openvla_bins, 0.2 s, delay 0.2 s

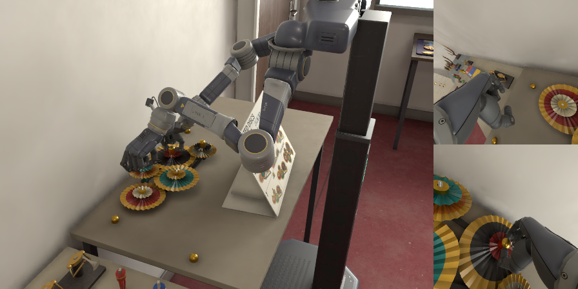R -175 24 1720, 1 86 50, -89 -23 40, 11, tips 16 28 107, 17 64 108, 7 43 67, -9 40 59, -21 40 53. L -228 77 1319, 1 86 50, 83 -28 48, 19, tips 16 -23 107, 17 -71 108, 6 -43 74, -10 -40 66, -21 -39 59. Base. Camera 1735, 0 -86 -50

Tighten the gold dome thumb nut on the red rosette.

128 128 127 128 174 155 0 128 128 128 128 128 128 128 128 128 128 129 127 128 128 128 128 128 128 128 128 128 51 128 128 128 128 128 128 128 128 128 128 128 128 128 128 128 128 128 128
